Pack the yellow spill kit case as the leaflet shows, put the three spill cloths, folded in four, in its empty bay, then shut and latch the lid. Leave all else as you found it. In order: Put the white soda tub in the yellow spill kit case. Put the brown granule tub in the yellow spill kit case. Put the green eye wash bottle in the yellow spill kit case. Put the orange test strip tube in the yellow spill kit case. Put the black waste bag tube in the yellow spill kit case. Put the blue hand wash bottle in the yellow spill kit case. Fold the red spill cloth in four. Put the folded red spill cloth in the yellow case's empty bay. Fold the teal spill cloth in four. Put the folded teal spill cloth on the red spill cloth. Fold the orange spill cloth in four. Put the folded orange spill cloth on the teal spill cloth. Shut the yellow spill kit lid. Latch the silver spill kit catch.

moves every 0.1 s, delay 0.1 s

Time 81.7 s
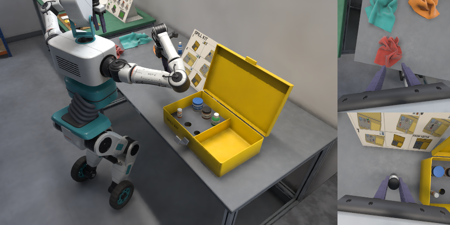C541 R502710572517598509545500411033e511675500 L389695679505600507581500442056e317658673

R520498457499513501500
R515498454499512501500
R512498453499511501500
R510499453500511502500
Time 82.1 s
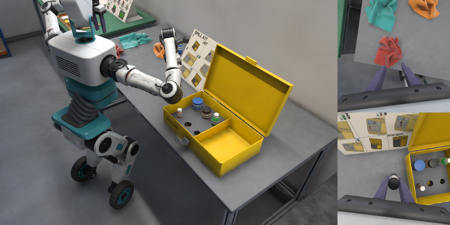C541 R513709554518598505526501403033e501678484 L389695679505600507581500442056e317658673

R510499452500511502500e466503469
R511499452499512502500e462494471 Le500500500
R511500453499512502500e459486473
R511499453499511502500e457479476
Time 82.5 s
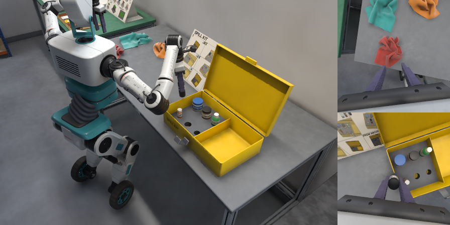C541 R517709533515599503509501400033e485679469 L389695679505600507581500442056e317658673

R511499452499511502500e456474480
R511501453499512502500e459471486
R510505456499512502500e464470492
R506516468500509503500e477483496
